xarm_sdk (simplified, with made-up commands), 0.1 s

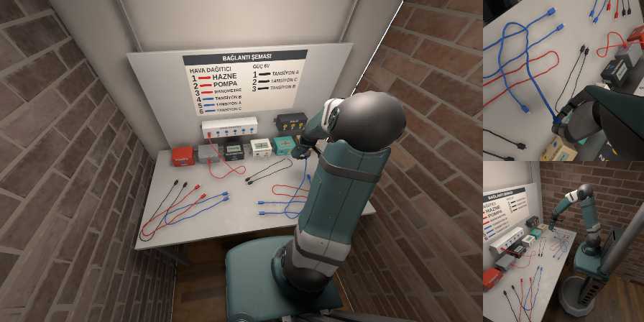R 521 -226 196, 24 -70 -67, 25 71 -66, 1, tips 17 36 124, 19 58 125, 7 45 62. Base. Head -7 50. Camera 17 164 811, 64 -8 -77, -12 -99 0
arm.set_servo_cartesian([521.2, -226.4, 196.0, -135.4, 19.9, 179.5])
arm.set_gripper_position(9)
arm.move_thumb(17.0, 35.9, 123.9)
arm.move_index(19.3, 58.5, 125.3)
arm.move_middle(6.8, 45.2, 62.4)
base.move(0.0, 0.0, 0.0)
head.move(-6.8, 50.1)

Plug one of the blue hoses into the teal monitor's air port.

arm.set_servo_cartesian([558.5, -207.6, 154.3, -134.0, 17.6, 189.2])
arm.set_gripper_position(0)
arm.move_thumb(20.2, 59.3, 114.0)
arm.move_index(19.8, 36.0, 114.7)
arm.move_middle(6.8, 45.3, 62.4)
